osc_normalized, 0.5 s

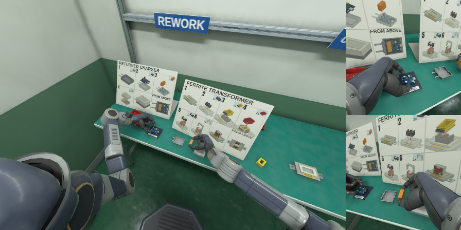R 457 2 55, 17 75 -64, 98 -22 0, 15, tips 16 27 124, 16 67 125, 7 45 63, -10 43 56, -22 42 51. L 508 245 34, -11 -64 -76, -99 17 0, 20, tips 15 -23 124, 15 -71 126, 6 -43 74, -10 -40 66, -22 -39 60. Base. Head 14 48. Camera 110 19 642, 65 16 -75, 24 -97 0

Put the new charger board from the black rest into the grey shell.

[0.000, 0.000, 0.000, 0.000, 0.000, 0.000, 1.00, 0.000, 0.000, 0.000, 0.000, 0.000, 0.000, 0.000, 0.000, 0.000, 0.000, 0.000, 0.000, 0.000, 0.000, 0.000, 0.001, -0.001, -0.008, 0.000, 0.000, 0.000, 0.77, -0.001, -0.031, 0.000, 0.001, 0.047, -0.006, 0.000, 0.000, 0.000, 0.000, 0.000, 0.000, 0.000, 0.000, 0.000, 0.000, 0.000, 0.000, 0.000, 0.000]
